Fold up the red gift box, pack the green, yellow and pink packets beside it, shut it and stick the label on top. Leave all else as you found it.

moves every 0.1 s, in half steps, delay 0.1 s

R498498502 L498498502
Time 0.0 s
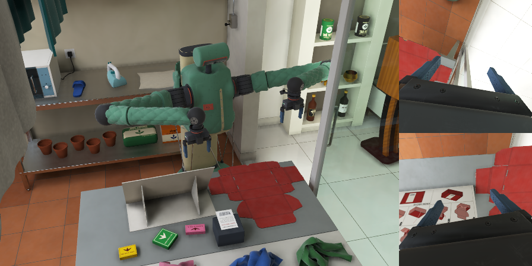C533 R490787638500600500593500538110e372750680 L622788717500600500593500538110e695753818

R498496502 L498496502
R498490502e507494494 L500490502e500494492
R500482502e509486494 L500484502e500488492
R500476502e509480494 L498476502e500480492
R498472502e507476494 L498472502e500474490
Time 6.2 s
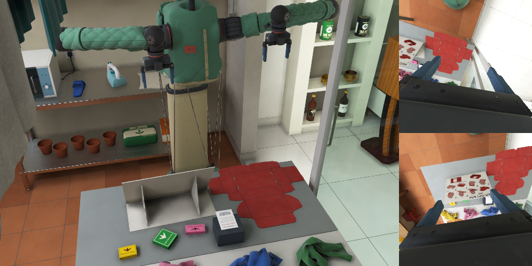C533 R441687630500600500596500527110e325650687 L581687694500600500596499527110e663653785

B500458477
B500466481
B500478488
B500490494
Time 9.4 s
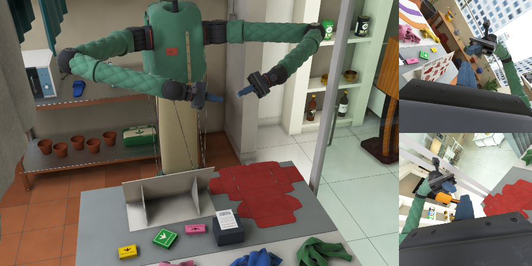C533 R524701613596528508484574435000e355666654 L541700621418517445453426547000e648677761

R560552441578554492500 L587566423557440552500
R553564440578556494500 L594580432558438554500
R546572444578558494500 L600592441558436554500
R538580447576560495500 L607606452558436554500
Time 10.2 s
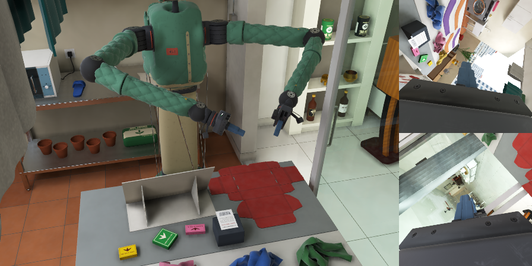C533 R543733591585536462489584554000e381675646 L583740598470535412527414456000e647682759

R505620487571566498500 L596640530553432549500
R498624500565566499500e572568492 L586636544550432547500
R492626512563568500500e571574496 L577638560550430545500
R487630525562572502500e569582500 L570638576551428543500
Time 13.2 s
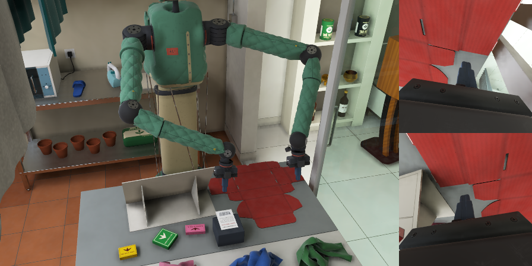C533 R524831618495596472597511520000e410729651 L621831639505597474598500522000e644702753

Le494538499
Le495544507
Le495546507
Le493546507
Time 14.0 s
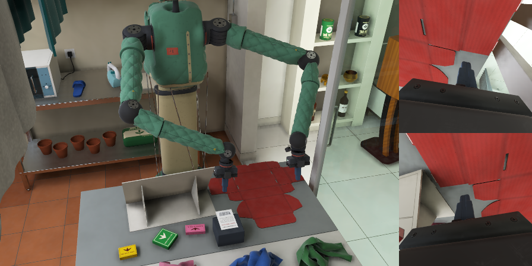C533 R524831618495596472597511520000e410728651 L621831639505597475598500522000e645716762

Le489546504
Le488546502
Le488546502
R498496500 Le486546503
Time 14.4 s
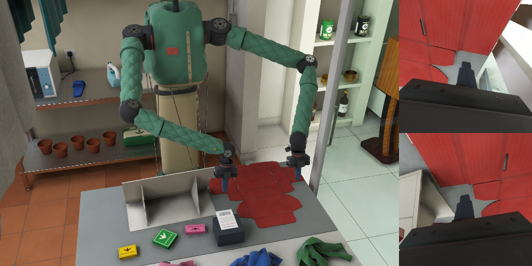C533 R524831618495596472597511520000e410728651 L621831639505597475598500522000e644724766

Le486544503
Le484544501
hold
Le490520492
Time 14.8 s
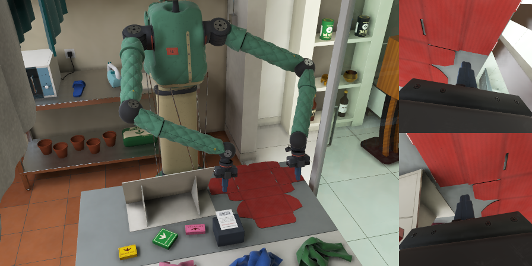C533 R524831618495596472597511520000e411728651 L621831639505597475598500522000e643730769

hold
hold
hold
R494512501 L496510501
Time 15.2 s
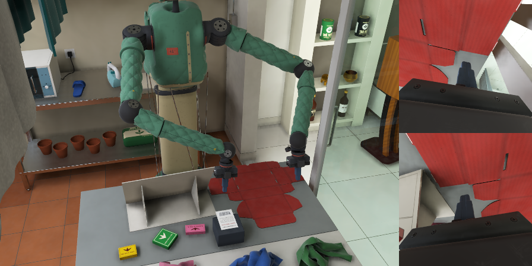C533 R524831618495596472597511520000e411728651 L621831639505597474598500522000e643731769

R490528502 L492526502
R488536502 L490534502
R491532504 L490530502
R491518514e512518508 L490518512500502500500
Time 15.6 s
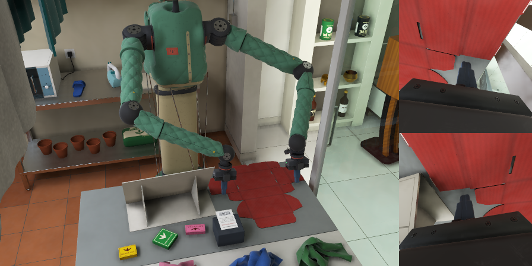C533 R523837618495596473597511520000e410732652 L620837639505597475598500522000e641734768

R489504527e505506503 L489504527
R487500546e498506502 L487498546
R486500560502500500500e495514505 L484498560
R484500564e493514506 L480498565502500500500
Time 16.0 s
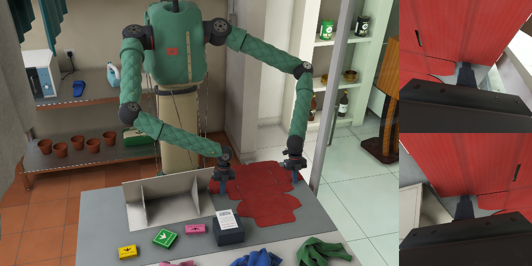C533 R521838624496596472597510520000e408732652 L618839645505596474598500521000e643732774

R482500563e493510504 L478498562
R474500552 L469498547
R465500540 L460498535
R456500527 L456498523
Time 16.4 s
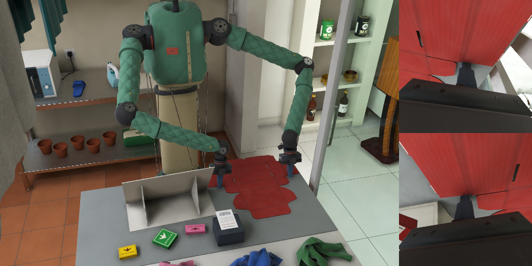C533 R516838636496596472598510520000e402733652 L613839657505597474598500521000e645731780

R455500521 L455498519
R456500517 L456498515
R462496516e480498500 L460496514
R476480505e491488496 L477490507
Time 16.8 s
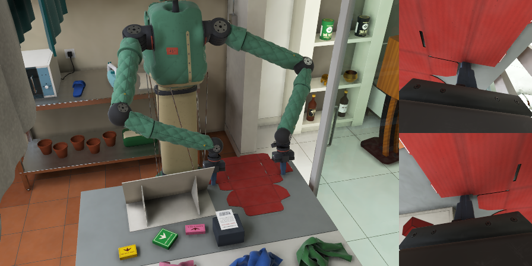C533 R508838640496596473598510520000e394733652 L604839660506597475598500521000e645732781

R493460497e503480493 L494480499
R509448515500500500500e509482494 L505470493
R518448541500500498500e513488495 L505464493502500500500
R524466577501500496500e520504500 L487464496509500502500
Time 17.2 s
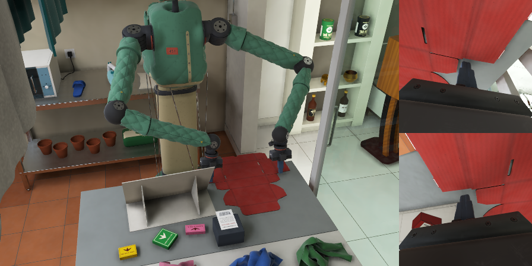C533 R508831642496596473598510520000e393728651 L603835660505597475598500521000e646730781

R526484601501500494500e527520505 L467466500517500505500
R529494614501500494500e535530509 L448478504524500505500
R532494616501500494500e541534512 L436490509527500505500
R531494614503500493500e541532512 L433496511527500505500
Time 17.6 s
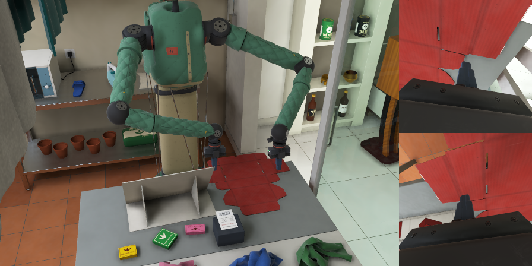C533 R514828663500596473598505520000e399733652 L596830660502599488598500521000e644731773

R531496612503498495500e546536513 L435498513527500505500
R530496610501498496500e550538516 L433496513528500507500
R530500608499500494500e553538520 L433494511528500507500
R530512600497500495500e558542523 L433496511530500506500
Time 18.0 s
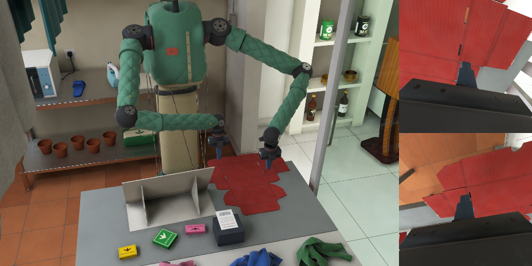C533 R521827687504597474598502521000e408740655 L582830662498600508598500521000e639736763

R531522585495500497500e560542525 L435498513528500507500
R531528571495500497500e558542527 L441498512526500505500
R525524554494500499500e547532523 L455496509519500504500
R513516534 L471496506513500502500
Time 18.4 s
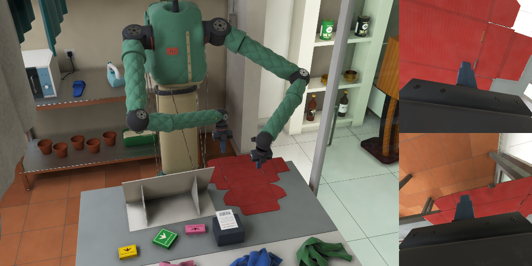C533 R528832703506595471598500520000e420749661 L570830665494596527598500521000e633740754

hold
hold
hold
hold
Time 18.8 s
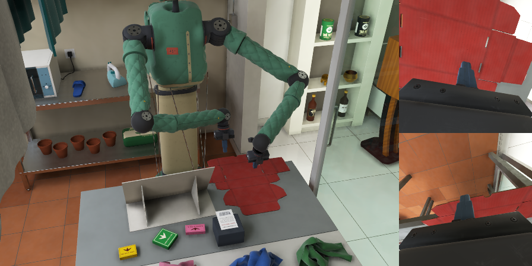C533 R529834706506595470598500521000e421749661 L567830665494595531598500521000e632740752

R498498502500500498500
L500498502
hold
hold
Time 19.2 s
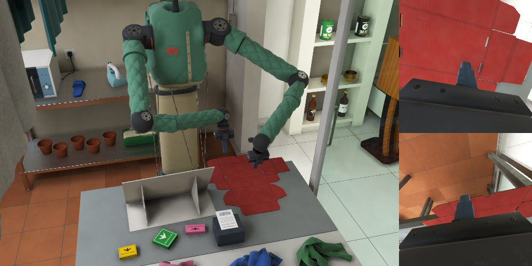C533 R529834706507595470598500521000e421750661 L568830665494595531598500521000e633740753

hold
R500516500491500498500 L498506500500500500540
R502536498483500497500 L498514502500500500540
R502548491477500496500e524520516 L498522502500500500540
R504544481474500495500e525514513 L498522502498500500540
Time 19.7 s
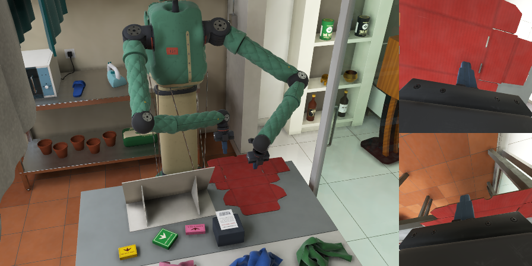C533 R530839705508592463598500521000e424753664 L568832665494595531598500521014e632742753

R505528474476500495500e520506508 L498524502500500500540
R505504474481500496500e513498502 L498522502500500500536
R502476479489500496500e507486493 L498520500
R501458484e499476486 L498518502
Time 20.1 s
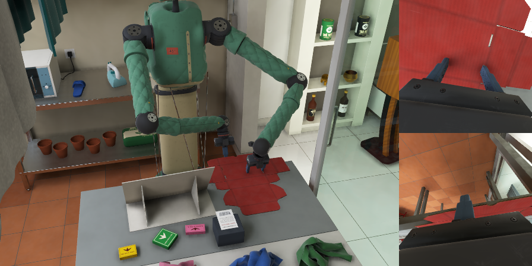C533 R531844700511585449598500521000e426752664 L568838665493595531598500521080e631744752

R503446483500500500500e496470482 L499514504
R506448478504500501500e494470483
R508452470511500502500e488468480
R509454462515500503500e482466479
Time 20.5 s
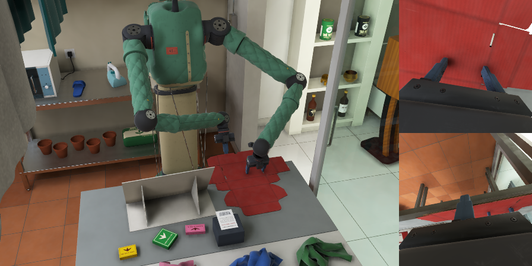C533 R531834697510586450598500521000e424746660 L568838665493595530598500522080e630744752

R509462455524500505500e473470479
R509470451530500506500e470474482
R510482447529500504500e475480487
R510496447523500504500e482486491
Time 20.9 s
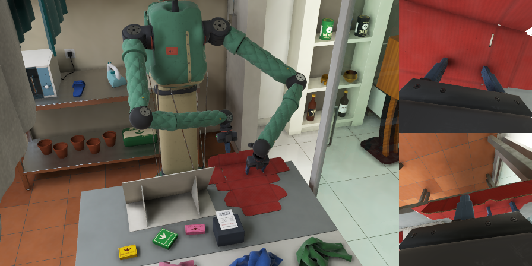C533 R534828688507594466598500521000e419741657 L568838665493595530598500522080e630744752

R510510449515500503500e493496497
R509520453e500502500
R505528466e503510505
R502530479e504514507
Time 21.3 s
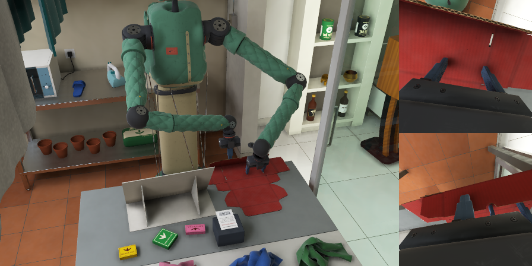C533 R536831678505597475598500521000e418741656 L568838665493595530598500522079e631744752

R498520492
R497514496
hold
hold
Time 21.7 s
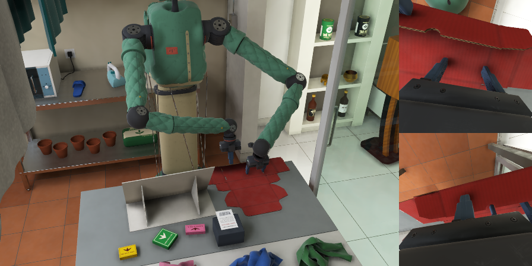C533 R536833676506596474598500521000e418741657 L568838665493595530598500522079e630744752

hold
hold
R496510501
hold
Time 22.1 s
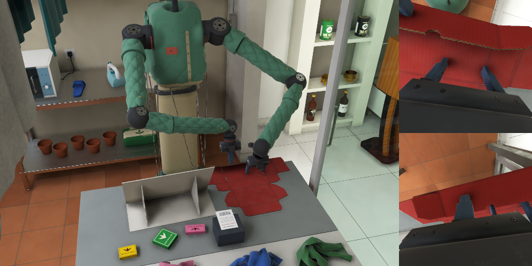C533 R536833676506596474598500521000e418741657 L568838665493595530598500522079e630744752

hold
hold
hold
R494512493502496500500
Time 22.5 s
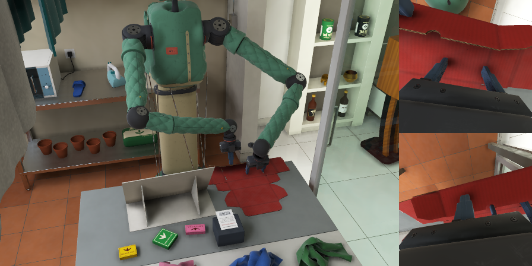C533 R536833676506596474598500521000e418741657 L568838665493595530598500522079e630744752

R493514485502494500500
R493512483502496502500
hold
hold
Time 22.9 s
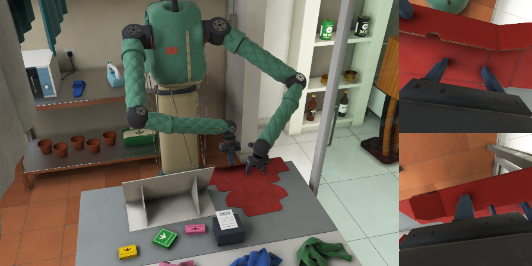C533 R536833675507597475597499524000e417741657 L568838665493595530598500522079e630744752

hold
hold
hold
hold
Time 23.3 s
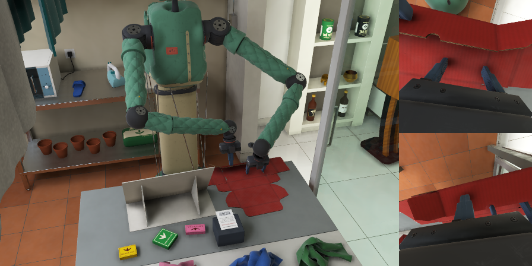C533 R536833675507597475597499524000e417741657 L568838665493595530598500522079e630744752

hold
R493514487498498500500
R494516483
hold
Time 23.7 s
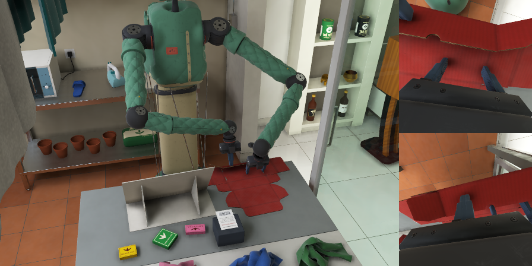C533 R536834674508597475597499526000e417741656 L568838665493595530598500522079e630744752

R493514487500500502500
R494514489
hold
hold
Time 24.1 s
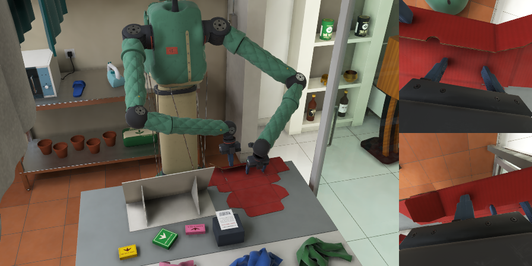C533 R536834674508597475596499526000e417741656 L568838664493595530598500522079e630744752

hold
hold
hold
R493514487500500502500
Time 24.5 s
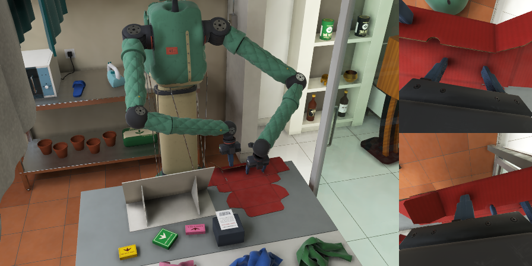C533 R536834673508597475596499526000e417741656 L568838664493595530598500522079e630744752

R493516483500498502500
hold
hold
hold
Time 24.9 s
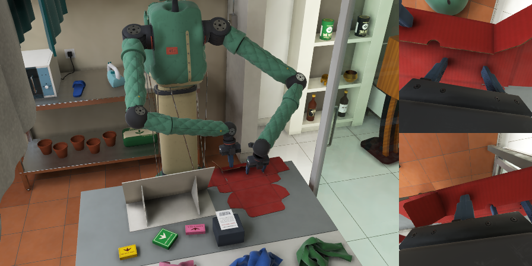C533 R536835672508597476596499528000e416741656 L568838664493595530598500521080e630744752

hold
hold
hold
hold
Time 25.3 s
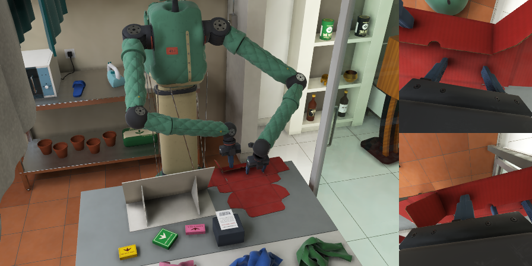C533 R536835672508597476596499528000e416741656 L568838664493595530598500521080e630744752

hold
R494514489498498500500
R493518483
R493518485500498502500
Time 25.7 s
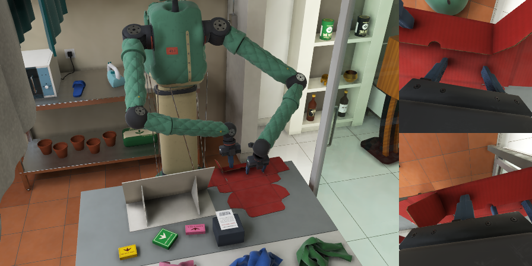C533 R536836672509597475596499529000e416741656 L568838664493595530598500521080e630744752

R493516487
L498514509502502500500
R494512491498502502500
R491496496e505492497
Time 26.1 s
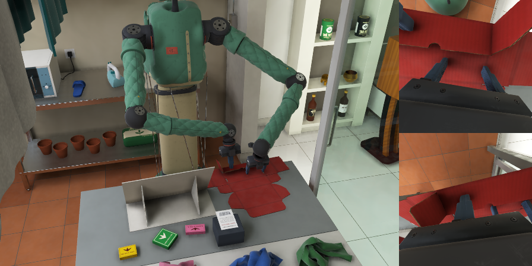C533 R536836671509597476595499530000e416741656 L568838664494595529598500521080e630744752

R489476504e500484492
R486460521e496484493
R484456540498500500500e497488495
R482466555491500498500e498496498
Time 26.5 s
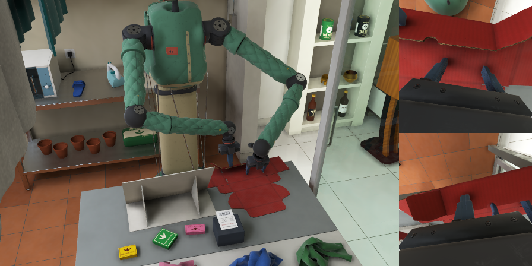C533 R534830674508597475596500529000e415737655 L568838664493595530598500521080e631744752

R477476560485498495500e500500500
R455462550496484503500e477476488
R434444528513468512500e452446475 L499510506
R429448500519456513500e435432472 L500492492502498500500
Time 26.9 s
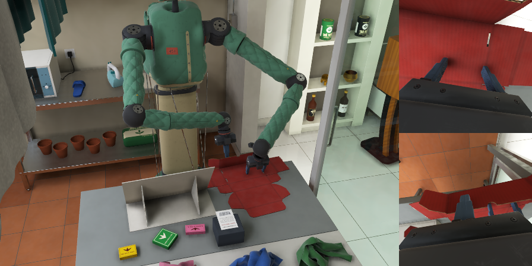C533 R527823684510596472593501537000e409732652 L568838664493595530598500521080e631744752

R433462483516448509500e430432475 L505470474500494500500
R440478467513442505500e429438482 L512448451498498502500
R447488462511442502500e434450489 L518442437497508505500
R449492461508442498500e437448490 L525458422496530511500
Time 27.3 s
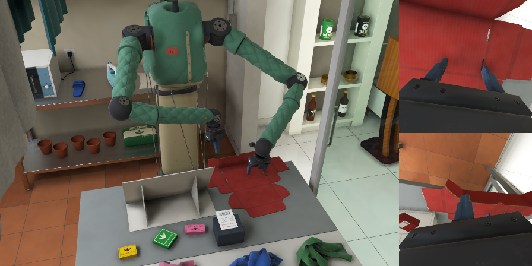C533 R515817679512598486572501569000e394719648 L570831657492595530597501523080e630741748

R449492459508442498500e442452493 L529480412495554515500
R449492459508442498500e446456497 L530494408493566518500
R453496458508444498500e453464499 L529498409491566518500
R460504455505442497500e465468499 L531500410492568520500
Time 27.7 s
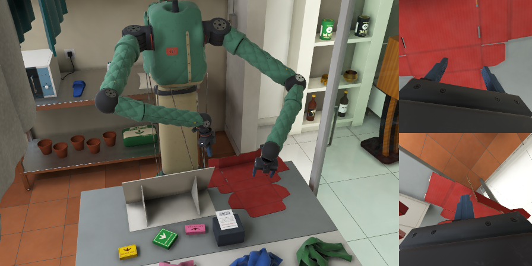C533 R504815671516599498537496593000e382708647 L576828638492595529598513484080e623739735

R474518454501442496500 L531498412491566518500
R493538446496442491500 L531498412491568518500
R509552445494446489500 L531496412491566518500e430494414
R514558448493450487500 L531498410491568518500e421492410
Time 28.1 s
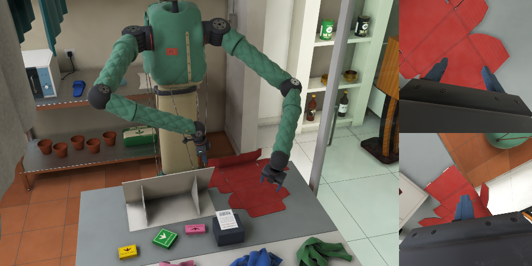C533 R501821660520598506496495600000e379708647 L583828619491596528576525440080e613738721

R515550454494456489500 L531496410491566518500e410492408
R507530474494474493500 L527498419491562516500
R502508491 L523496430493554514500
L512494459493534507500
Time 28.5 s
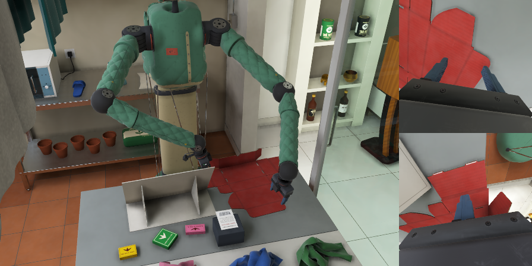C533 R503830651524597508471499596000e381711648 L590829600491596527537529412080e599736706

hold
hold
L499498504
hold
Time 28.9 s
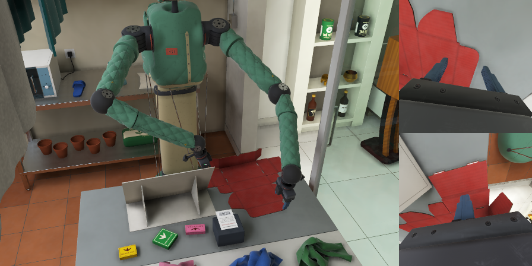C533 R504830652524597508471500596000e382711647 L591828597492596526528527408080e598735705

hold
hold
R496500503
hold
